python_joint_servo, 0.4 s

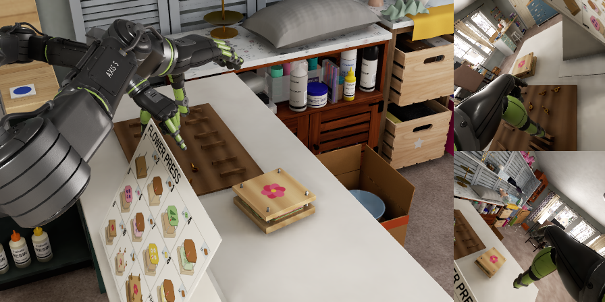R joints 139 58 -114 129 74 -43 56, 450 -118 417, 36 21 -91, 78 46 42, 96, tips 15 -12 123, 21 106 124, 4 107 125, -13 107 122, -28 105 102. L joints 37 68 -50 117 77 -45 -10, 428 216 112, 8 -9 -99, -64 76 -12, 72, tips 15 13 123, 16 -106 124, 6 -44 75, -10 -40 66, -22 -39 60. Torso joints 450. Base. Camera 207 -1008 870, 25 80 -54, 95 -32 -4
right.servo_j([2.423, 1.018, -1.986, 2.248, 1.286, -0.758, 0.972])
right.gripper.move(0.096)
right.move_thumb(0.015, -0.012, 0.123)
right.move_index(0.021, 0.106, 0.124)
right.move_middle(0.004, 0.107, 0.125)
right.move_ring(-0.013, 0.107, 0.122)
right.move_little(-0.028, 0.105, 0.102)
left.servo_j([0.644, 1.187, -0.876, 2.044, 1.336, -0.783, -0.181])
left.gripper.move(0.072)
left.move_thumb(0.015, 0.013, 0.123)
left.move_index(0.016, -0.106, 0.124)
left.move_middle(0.006, -0.044, 0.075)
left.move_ring(-0.010, -0.040, 0.066)
left.move_little(-0.022, -0.039, 0.060)
torso.move(0.450)
base.move(0.000, 0.000, 0.000)

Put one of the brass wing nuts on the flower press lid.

right.move_thumb(0.014, -0.012, 0.123)
right.move_middle(0.004, 0.106, 0.125)
right.move_little(-0.029, 0.105, 0.102)
left.servo_j([0.643, 1.188, -0.876, 2.045, 1.335, -0.783, -0.179])
left.move_middle(0.006, -0.044, 0.074)
left.move_little(-0.022, -0.039, 0.059)
base.move(0.006, 0.033, -0.172)
